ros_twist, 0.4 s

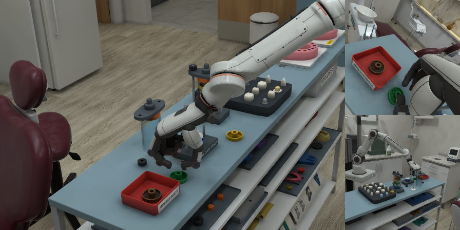R 735 158 32, 0 5 -100, 99 -12 -1, 11, tips 24 44 155, 25 90 157, 9 61 105, -14 57 94, -30 55 85. Base. Camera 558 1310 802, 14 -88 -46, -99 -13 -5

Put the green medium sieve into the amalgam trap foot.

twist: {linear: {x: 0.001, y: -0.002, z: -0.006}, angular: {x: 0.00, y: 0.00, z: 0.00}}
gripper: {position: 0.011}
thumb: {thumb_x: 0.000, thumb_y: 0.000, thumb_z: 0.000}
index: {index_x: 0.000, index_y: 0.000, index_z: 0.000}
middle: {middle_x: 0.000, middle_y: 0.000, middle_z: 0.000}
ring: {ring_x: 0.000, ring_y: 0.000, ring_z: 0.000}
little: {little_x: 0.000, little_y: 0.000, little_z: 0.000}
cmd_vel: {linear: {x: 0.000, y: 0.000}, angular: {z: 0.000}}
